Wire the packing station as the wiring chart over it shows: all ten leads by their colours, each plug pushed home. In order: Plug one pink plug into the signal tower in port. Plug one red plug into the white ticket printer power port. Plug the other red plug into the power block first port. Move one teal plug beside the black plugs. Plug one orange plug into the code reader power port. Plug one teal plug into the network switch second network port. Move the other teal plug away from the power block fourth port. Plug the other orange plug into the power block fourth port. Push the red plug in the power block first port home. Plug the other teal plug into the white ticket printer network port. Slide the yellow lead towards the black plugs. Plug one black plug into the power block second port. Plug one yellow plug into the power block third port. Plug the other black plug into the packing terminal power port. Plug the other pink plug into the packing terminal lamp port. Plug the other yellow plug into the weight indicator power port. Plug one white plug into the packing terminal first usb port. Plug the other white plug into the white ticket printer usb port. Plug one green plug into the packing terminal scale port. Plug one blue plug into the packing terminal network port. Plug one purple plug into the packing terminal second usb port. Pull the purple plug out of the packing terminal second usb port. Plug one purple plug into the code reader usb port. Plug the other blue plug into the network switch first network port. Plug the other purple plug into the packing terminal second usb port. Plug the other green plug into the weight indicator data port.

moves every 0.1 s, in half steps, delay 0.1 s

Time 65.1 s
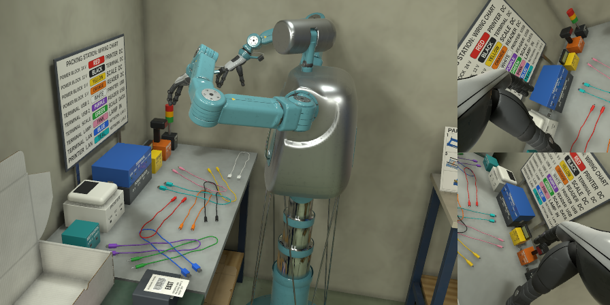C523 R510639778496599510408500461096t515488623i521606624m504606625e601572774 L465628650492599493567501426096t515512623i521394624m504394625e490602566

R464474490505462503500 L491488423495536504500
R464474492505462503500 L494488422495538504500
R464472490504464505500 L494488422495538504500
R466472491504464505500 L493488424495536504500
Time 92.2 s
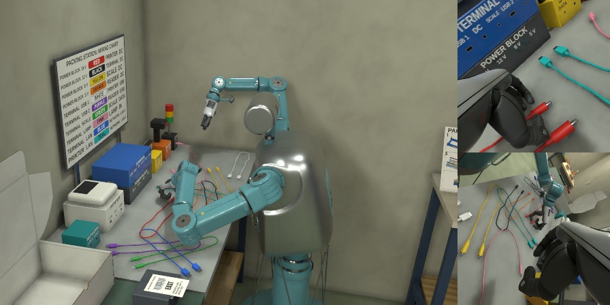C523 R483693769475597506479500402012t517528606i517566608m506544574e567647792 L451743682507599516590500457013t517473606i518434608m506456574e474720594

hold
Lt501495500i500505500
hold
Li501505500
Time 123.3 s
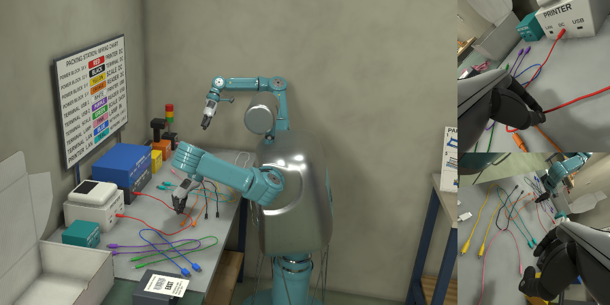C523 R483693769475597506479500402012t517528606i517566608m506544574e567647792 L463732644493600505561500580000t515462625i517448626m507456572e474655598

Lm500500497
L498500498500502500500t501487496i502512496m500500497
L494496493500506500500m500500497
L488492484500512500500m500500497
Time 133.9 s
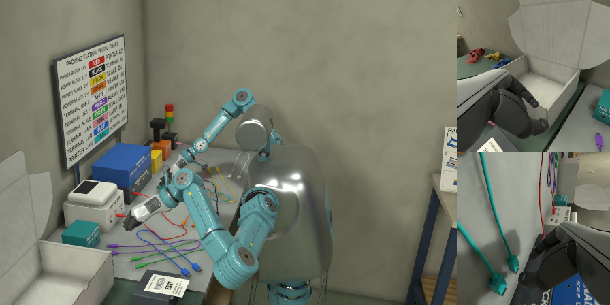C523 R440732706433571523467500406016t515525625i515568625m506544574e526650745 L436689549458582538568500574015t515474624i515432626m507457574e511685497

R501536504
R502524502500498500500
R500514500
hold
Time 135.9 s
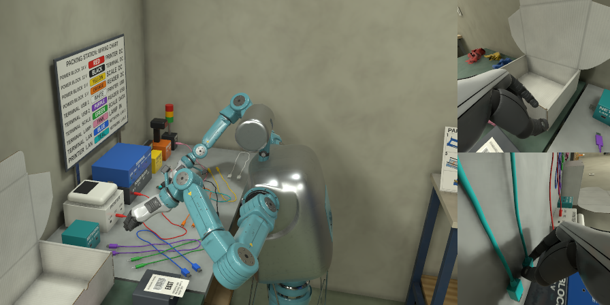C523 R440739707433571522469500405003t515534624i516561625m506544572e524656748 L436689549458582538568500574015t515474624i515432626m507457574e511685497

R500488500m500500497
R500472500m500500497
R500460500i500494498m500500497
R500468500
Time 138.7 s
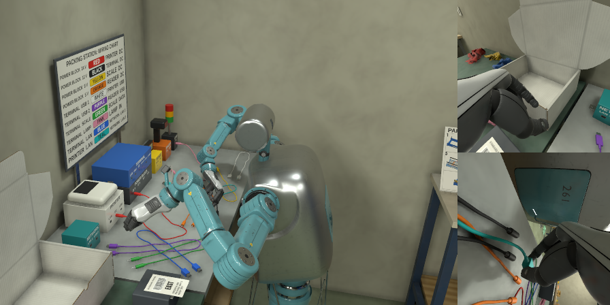C523 R490730650459570442583502444004t514533624i516561626m507544564e520671751 L436689549458582538567500574015t515474624i515432626m507457574e511685497

R549504442500462500500
R542514448500464500500
R534526458498468498500
R523528473498476498500
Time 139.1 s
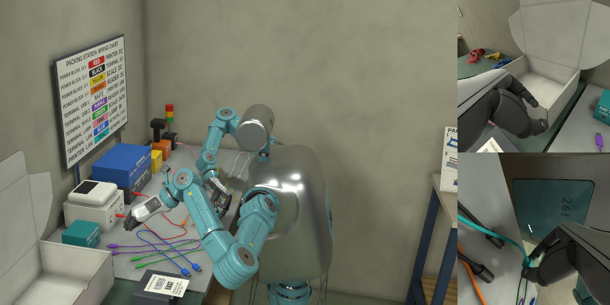C523 R500732638476570433595502468004t514533624i516561626m507544564e507672741 L436689549458582538567501574015t515474624i515432626m507457574e511685497

R513526485500484500500
R505522495
R502518500
R500512500
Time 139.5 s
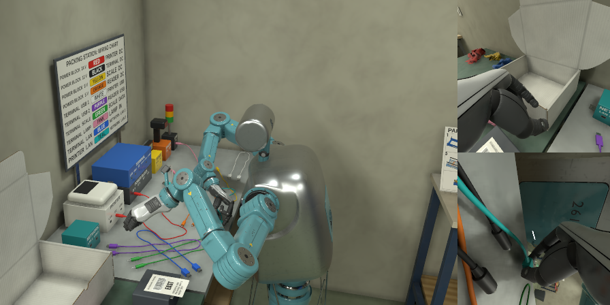C523 R503738635483570431597502478004t514533624i516561626m507544564e501676736 L436689549458582538568500574015t515474624i515432626m507457574e511685497

R500508500e501512504
Re500510502
R500502500
hold
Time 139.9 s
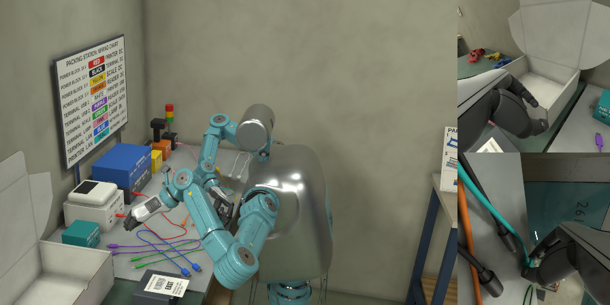C523 R503739635483570431597502478004t514533624i516561626m507544564e500678736 L436689549458582538568500574015t515474624i515432626m507457574e511685497

Rt502507498i501494498m500500501
Rt501505498
Rt500502500i500498500m500501500
Rt500499500i500501500m500500499
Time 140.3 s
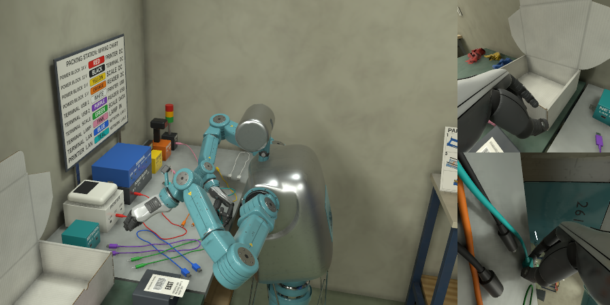C523 R503739635483570431597502478005t515533624i516561625m507544565e500678736 L436689549458582538568500574015t515474624i515432626m507457574e511685497

R500492500t500499500i500502500
R500484500t500498500i500503500
R500470500t500498500i500503500
R500462500t500494500i500505500m500500502
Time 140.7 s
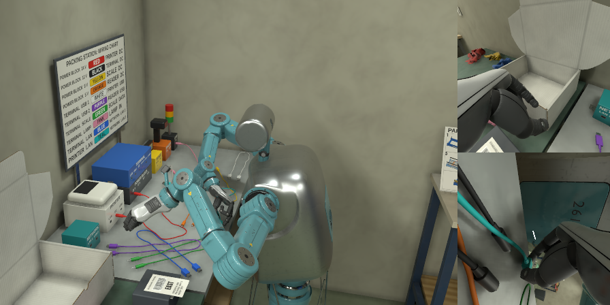C523 R503737635483570431597502478008t514531625i516564626m507544564e501676736 L436689549458582538568500574015t515474624i515432626m507457574e511685497

R500472500t500494500i499505500m500498504
R500490500498500500500m500500506
Rt501498500m499500506
Rm500500503
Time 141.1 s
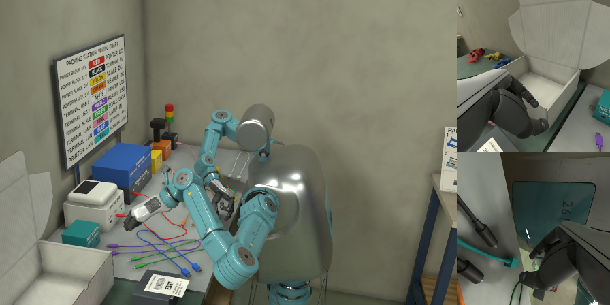C523 R503732635483570430597502478016t514525625i515569626m507543569e502673737 L436689549458582538568500574015t515474624i515432626m507457574e511685497

R498498502t500502500i500498500m500500505
R490492508t501506499i501494499m500500503
R477484517t500502500i500497500m500500503
R462470531504502499500
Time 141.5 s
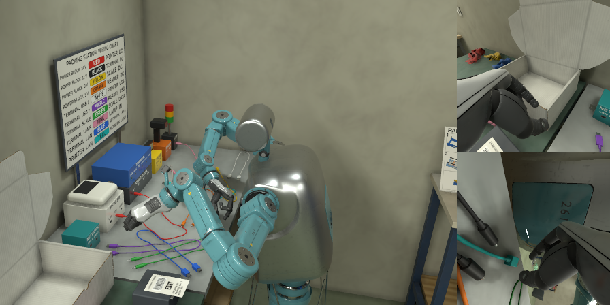C523 R501731637483569430597502477011t515528624i515566625m507543573e503674738 L436689549458582538568500574015t515474624i515432626m507457574e511685497

R448454542506506499500
R441442550512514497500e531470520
R442434552515520495500
R441428550519524492500
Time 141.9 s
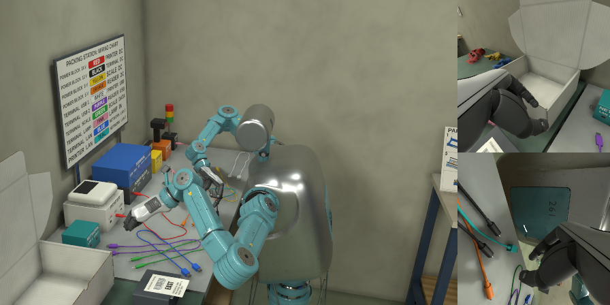C523 R489719648478575437595502469012t515527625i515567626m507543574e510667742 L436689549458582538568500574015t515474624i515432626m507457574e511685497

R441426550521528491500
R443426549520528489500
R443426549520528487500e514458489
R445430547520526487500e504464483
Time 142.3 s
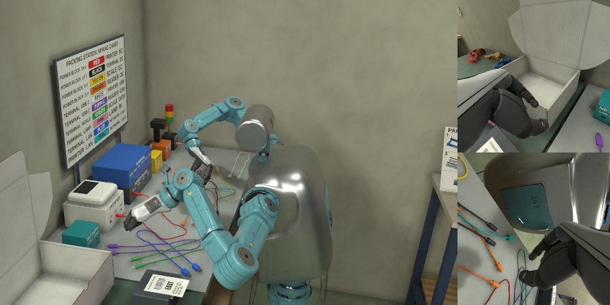C523 R478705658474584452588500453012t515527625i515567626m507543574e513659742 L436689549458582538568501574015t515474624i515432626m507457574e511685497

R450436542518524490500
R464452530513518493500
R476468522507512494500
R486486511503506497500
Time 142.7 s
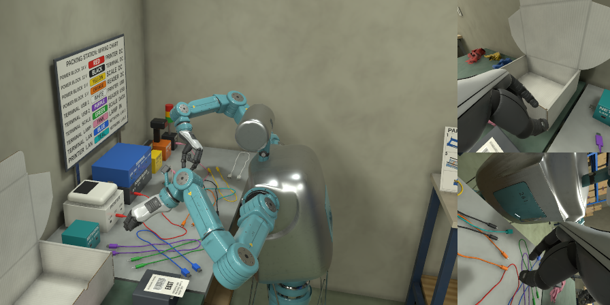C523 R469694666474590465580500440012t515527625i515567626m507543574e514652738 L436689549458582538568501574015t515474624i515432626m507457574e511685497

R495496503
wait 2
Rt500499500i500502500
Rt499491502i499511502
Rt499477502i499525501
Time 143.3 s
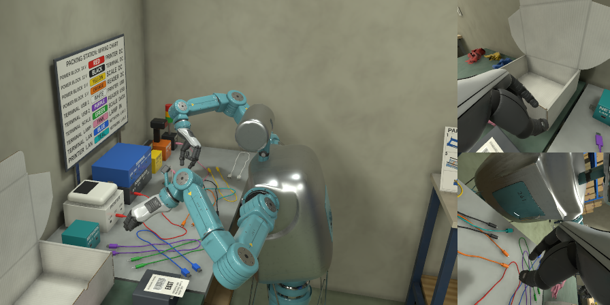C523 R468692667474591467579500439014t515527625i515568626m507543574e514651737 L436689549458582538568500574015t515474624i515432626m507457574e511685497

Rt500467499i500532498
Rt501470496i501527496
hold
hold
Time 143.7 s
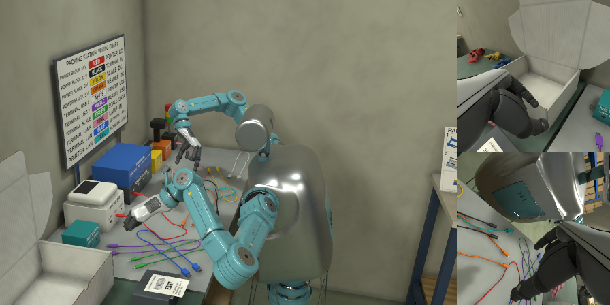C523 R468692667474591467579500439060t515497625i515600625m507543574e514651737 L436689549458582538568500574015t515474624i515432626m507457574e511685497

hold
hold
Rt500499500
R502498502500502498500
R504498507498504498500
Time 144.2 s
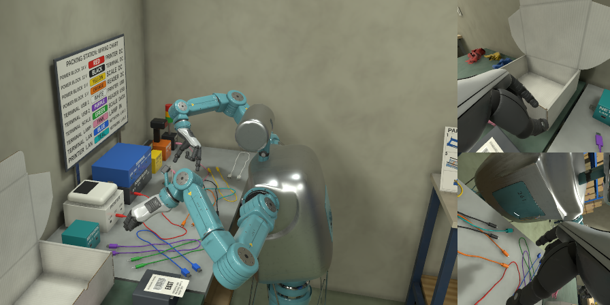C523 R468692667474591467579500439071t515488623i515605624m507543574e514651737 L436689549458582538568500574015t515474624i515432626m507457574e511685497

R507496513495506497500
R508492519493508495500e522498516
R511490522490512494500e530490516
R516488525488514492500e538494522
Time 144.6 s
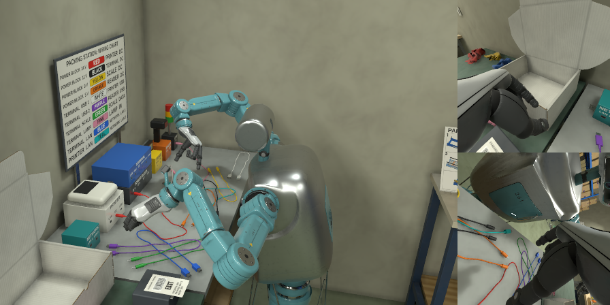C523 R469691669474590465576496435072t515487623i515605624m507543574e517651740 L436689549458582538568500574015t515474624i515432626m507457574e511685497

R519486531484516491500e545498527
R520484535479520490500e552500530
R524480534475522489500e558504532
R526476533471524488500e563512535
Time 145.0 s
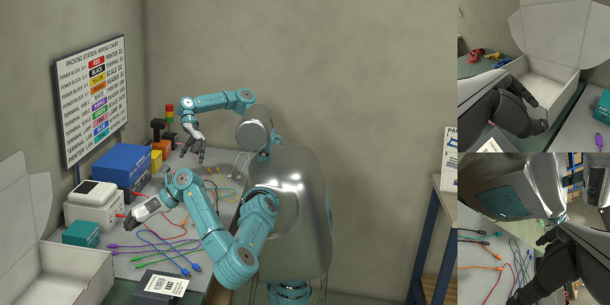C523 R473688675475587458567484428072t515487623i515605624m507543574e527650745 L436689549458582538568500574015t515474624i515432626m507457574e511685497

R526474535466526487500e569518536
R527472537460528486500e573526535
R529470537454528486500e575536535
R529468537449528484500e577544532
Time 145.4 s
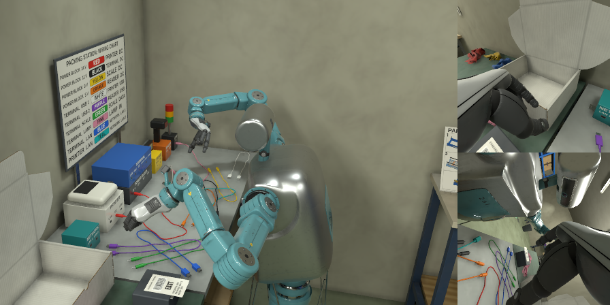C523 R478682682473577442550460423072t515488623i515605624m507543574e541654753 L436689549458582538568500574015t515474624i515432626m507457574e511685497

R529468537447526483500e576554530
R529472537447524483500e571562525
R530480536453516484500e562570521
R535490529464508483500e552570515
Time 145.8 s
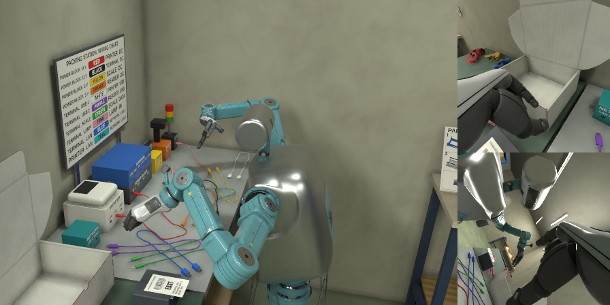C523 R484675689467554423529428437072t515488623i515605624m507543574e557665759 L436689549458582538568500574015t515474624i515432626m507457574e511685497

R538504522476498485500e537566510
R538516516491492486500e526562505
R539528510501486485500
R535536502509482486500e505554503
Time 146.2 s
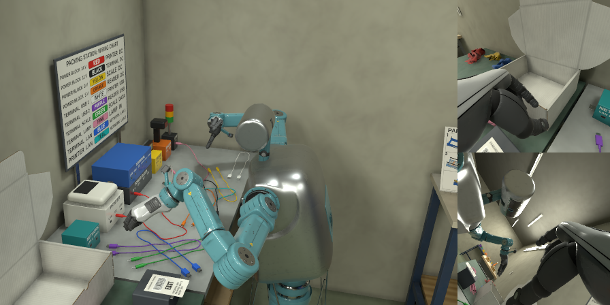C523 R492675694472542414519415451072t515487623i515605624m507543574e566680762 L436689549458582538568500574015t515474624i515432626m507457574e511685497

R533542499515482486500e492550502 Le496502501
R525544494519482486500e484550500
R518540490519480486500e471548500
R509536484516482490500e461548498
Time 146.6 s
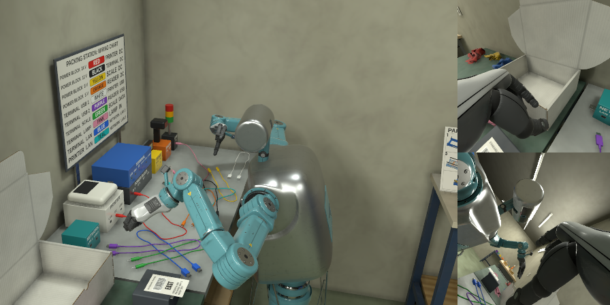C523 R500684694489554417517418445072t515488623i515606624m507543574e563694762 L436689549458582538568501574015t515474624i515432626m507457574e511684497

R493528479511484495500e450546497
R481512471502484502500e433542492
R471496461494482510500e420538489
R461484451487480517500e408530483
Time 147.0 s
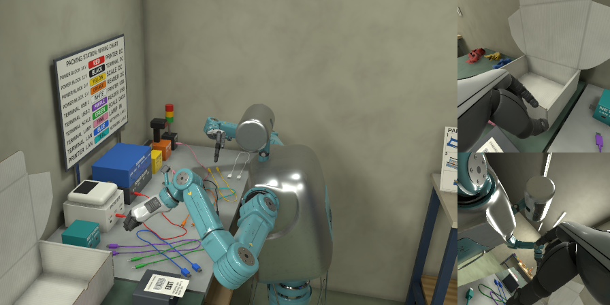C523 R499689690500559419521421442072t515488623i515606624m507543574e554701761 L436689549458582538568501574015t515474624i515432626m507457574e511685497

R455476442487480523500e396518476
R451474435488478527500e388506467
R450480429492476528500e384494458
R451490425501474531500e385482450
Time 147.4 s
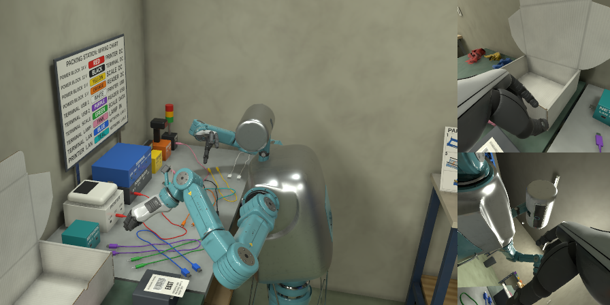C523 R490685678505552415541422454072t515488623i515606624m507543574e532706756 L436689549458582538567501574015t515474624i515432626m507457574e511685497

R457500425511472532500e391470442
R459506427517474533500e400460436
R464510428523474532500e412452433
R469514431527476529500e424448433
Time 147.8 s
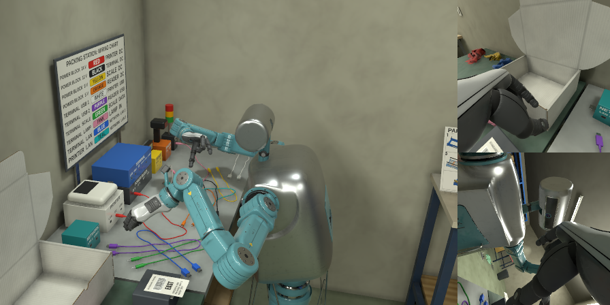C523 R480685660510561421569439462072t515488623i515606624m507543574e504697740 L436689549458582538567501574015t515474624i515432626m507457574e511685497

R472514437529478529500e434446431
R475512442529478529500e446444430
R478512445528480527500e454442432
R481512451528482525500e465444436
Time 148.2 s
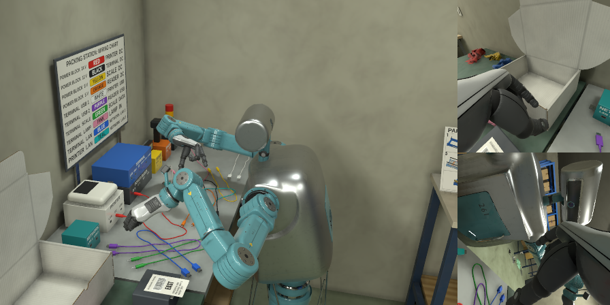C523 R474688649509576435584460465072t515488623i515606624m507543574e494689729 L436689549458582538567501574015t515474624i515432626m507457574e511685497

R485512458529484522500e472448439
R488508464527486521500e479452441
R489506468525488519500e484458446
R488504474522490516500e489462451
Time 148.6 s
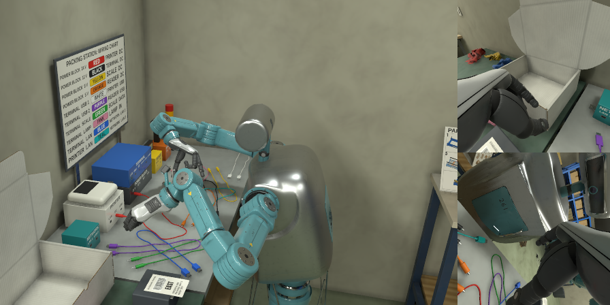C523 R470691639502589455594484471072t515488623i515606624m507543574e487675713 L436689549458582538567501574015t515474624i515432626m507457574e511685497

R489506480519492514500e493466459
R493504485515494513500
R495502489512496510500
R496502493510496506500
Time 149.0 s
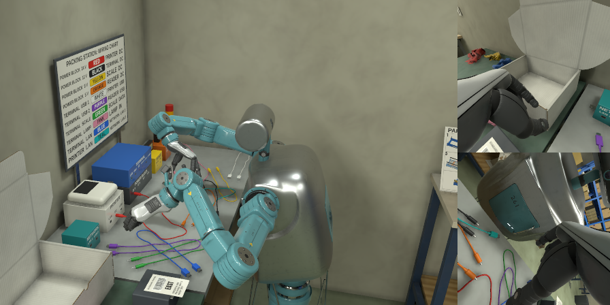C523 R468692636496594466597496475072t515488623i515606624m507543574e486671706 L436689549458582538568501574015t515474624i515432626m507457574e511685497

R497500495505498505500
hold
hold
hold
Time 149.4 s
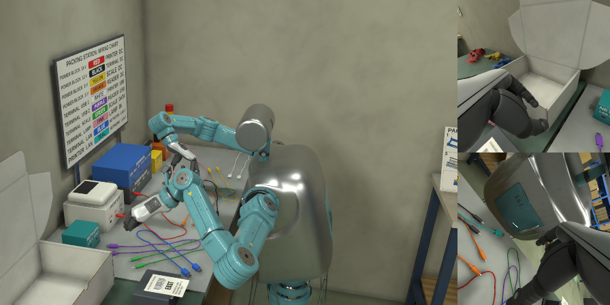C523 R467693635492595470597500476072t515488623i515606624m507543574e486669704 L436689549458582538568500574015t515474624i515432626m507457574e511685497

hold
R502518500t500511502i500489502
R502540502t500516502i500484501
R500568502498498498500t500516498i500484496
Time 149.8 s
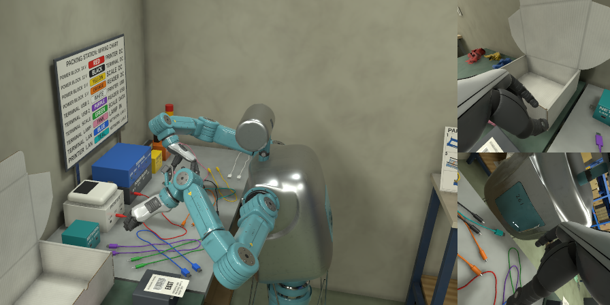C523 R468695635492595470597500476063t515493624i515599625m507543574e486669704 L436689549458582538568500574015t515474624i515432626m507457574e511685497

R500592502496498499500t500512493i500488490
R500608500494500501500t500511486i501489484
R500612500493500504500t501510485i501490487
R500610502494500501500t501510489i501490493
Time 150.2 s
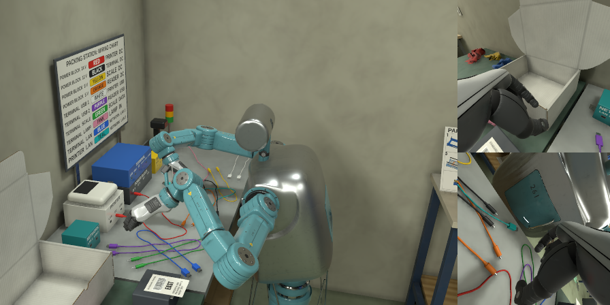C523 R468715635492594467597500477035t516512615i516579612m507543574e485680709 L436689549458582538568500574015t515474624i515432626m507457574e511685497

R500602502494500501500t501512494i501490498
R500578500t501510498i501495500
R500550500t500503500i500495500
R500524500i500497500
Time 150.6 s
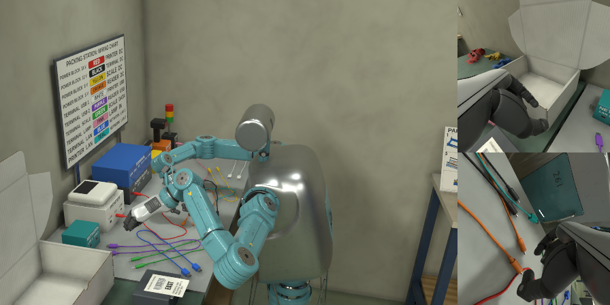C523 R468734635492593464597500477017t517524606i517570608m507543574e486692712 L436689549458582538568500574015t515474624i515432626m507457574e511685497

R500508500t500499500
Rt500503500
hold
R500502500t500504498i501495498m500500499
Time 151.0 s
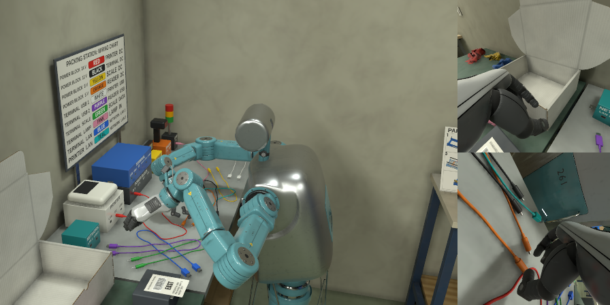C523 R468736635491593464597500477015t517525607i517567608m507543574e486694712 L436689549458582538568500574015t515474624i515432626m507457574e511685497

R496516501498502500500t500500499i500499499m499500500
R492530502t501505498i501495498m500500498
R494528501t501500501i500502501m500501501
R496518501
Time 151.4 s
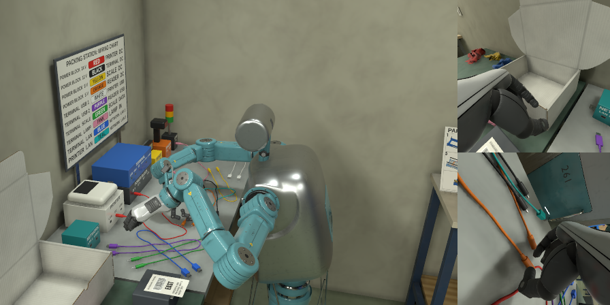C523 R467740635491593463597500476010t517528605i518563606m506543573e486696712 L436689549458582538568500574015t515474624i515432626m507457574e511685497

R494512501
R488510503
R490506502
R496504501
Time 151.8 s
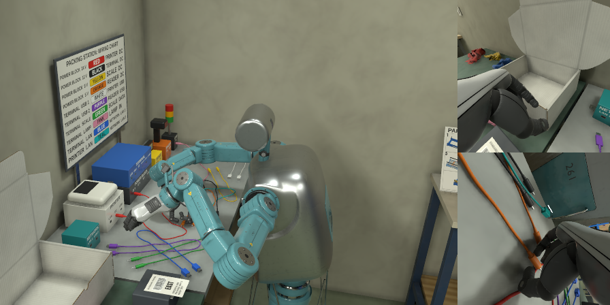C523 R465742636491593463597500476013t518527607i518566608m506544575e486698712 L436689549458582538568500574015t515474624i515432626m507457574e511685497

hold
hold
hold
Rt500505500i500496500
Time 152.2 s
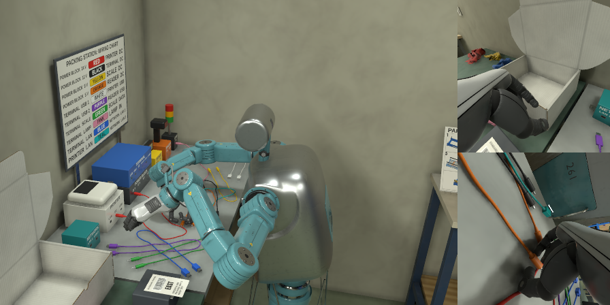C523 R465743636491593463597500476013t518527607i518566608m506544575e486698712 L436689549458582538568500574015t515474624i515432626m507457574e511685497

Ri500495500
Ri500495500
Rt500502500i501495500
Rt500502500i501495500
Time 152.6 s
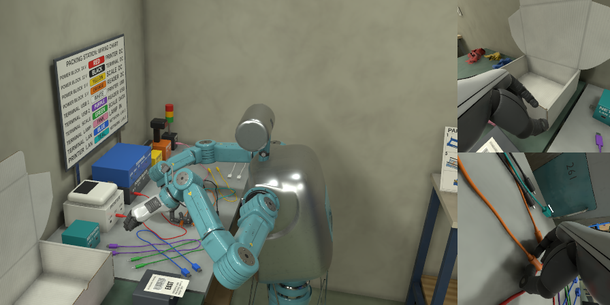C523 R465743636491593463597500476006t518532607i518561608m506544575e486698712 L436689549458582538568500574015t515474624i515432626m507457574e511685497

Rt500502500i501495500
Rt500503500i500495500
Rt500500499i500499499m500500499
R498502500t500502498i500497498m500500498
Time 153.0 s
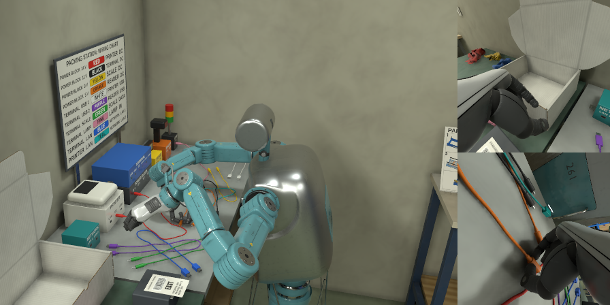C523 R465743636491593463597500476002t518533607i518557608m506544575e486698712 L436689549458582538568500574015t515474624i515432626m507457574e511685497

Rt500505496i501495496m500500497
R500498500t501506497i501494497m500500497
R500492500t501506498i502493497m500500497
R500480500t500504499i501494498m500500497
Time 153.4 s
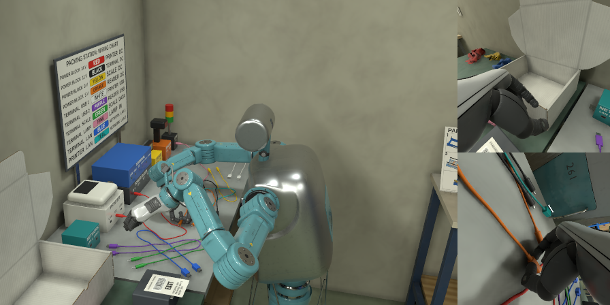C523 R465742636491593463597500476001t518534606i519557608m507544571e486697711 L436689549458582538568500574015t515474624i515432626m507457574e511685497

R500466500t500502500i501497499m500500497
R502462500i500497498m500500497
R500476500m500500497
Rm500500497
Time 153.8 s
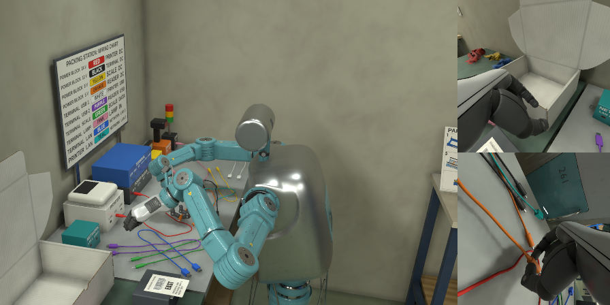C523 R465736636491593463597500476001t518534606i519557608m507544568e486695712 L436689549458582538568500574015t515474624i515432626m507457574e511685497

R500500500
hold
R501496504500502500500
R499488513500506502500
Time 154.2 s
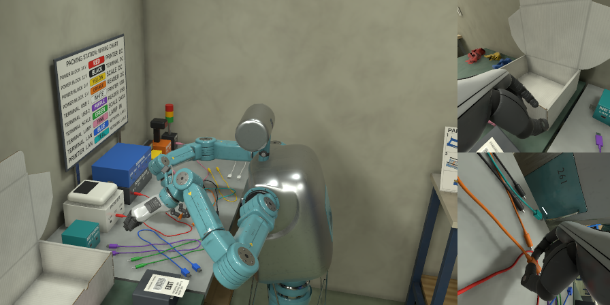C523 R465736636491593463597500476002t518534606i519557608m507544565e486694712 L436689549458582538568500574015t515474624i515432626m507457574e511685497

R496478529501512504500
R494474555503520505500
R490476578504528507500
R488486595504532507500
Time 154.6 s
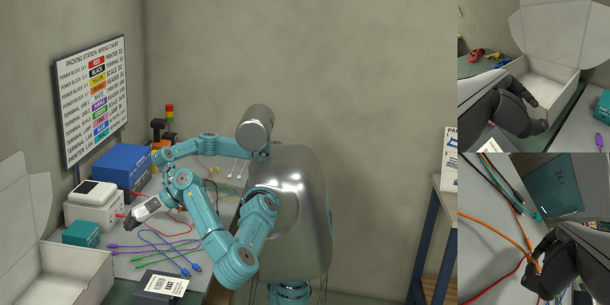C523 R463731644484593466594504465002t518534606i519557608m507544565e488692719 L436689549458582538568500574015t515474624i515432626m507457574e511685497

R488494603506532507500i501496498
R487500607506532507500
R487500607506532509500t500503498i501495497m500500499
R487500607508532508500t500504498e563486564
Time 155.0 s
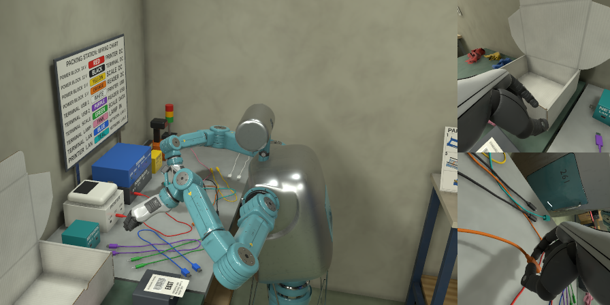C523 R460730667471592475582510444002t518534606i519557608m507544565e500690736 L436689549458582538568500574015t515474624i515432626m507457574e511685497

R489500607508532507500t500505498i501494497m500501498e563484556
R489500607508532507500t500505498i501493496
R487500609510534506500t500506498
R487500607509534504500
